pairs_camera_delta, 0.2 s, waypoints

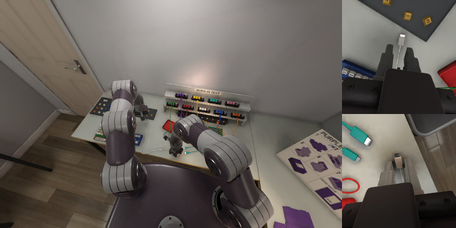R 38 282 896, 6 62 78, -51 69 -51, 21. L -219 18 996, -3 46 89, 99 -9 8, 23. Base. Camera 907, 0 -59 -81

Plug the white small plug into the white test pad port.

R: position x=+0 y=+2 z=+3 rotation rx=+0.1 ry=-0.1 rz=+0.0 | L: position x=+0 y=+0 z=+0 | base forward=+0 left=+0 turn_left=+0.0
